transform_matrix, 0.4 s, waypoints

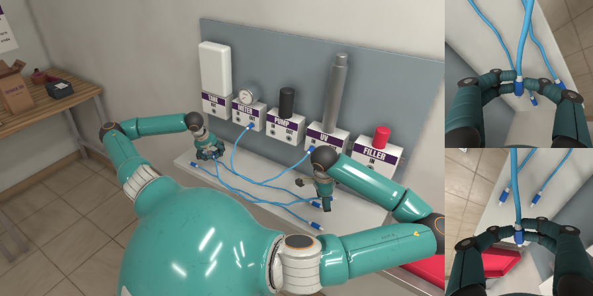R 416 -180 133, 32 -2 -95, 81 53 26, 10, tips 0 -15 129, 12 10 131, -12 13 131. L 464 307 71, 35 -6 -93, -70 65 -30, 9, tips 0 15 129, 12 -10 131, -12 -13 131. Base. Camera -338 -351 902, 63 48 -60, 58 -82 -5
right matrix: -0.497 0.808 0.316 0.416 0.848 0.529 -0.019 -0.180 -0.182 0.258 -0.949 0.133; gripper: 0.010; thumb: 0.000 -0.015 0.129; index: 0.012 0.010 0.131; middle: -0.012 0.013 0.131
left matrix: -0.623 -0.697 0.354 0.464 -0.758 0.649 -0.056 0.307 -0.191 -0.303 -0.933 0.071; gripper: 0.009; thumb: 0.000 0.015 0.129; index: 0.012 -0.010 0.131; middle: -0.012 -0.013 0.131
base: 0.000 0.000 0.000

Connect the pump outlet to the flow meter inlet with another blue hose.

right matrix: -0.709 0.608 0.356 0.430 0.683 0.719 0.131 -0.113 -0.176 0.336 -0.925 0.186; gripper: 0.000; thumb: 0.000 -0.002 0.122; index: 0.012 -0.001 0.125; middle: -0.012 0.003 0.125
left matrix: -0.790 -0.487 0.372 0.467 -0.585 0.779 -0.225 0.294 -0.180 -0.395 -0.901 0.093; gripper: 0.000; thumb: 0.000 -0.001 0.118; index: 0.012 0.004 0.122; middle: -0.012 0.001 0.122
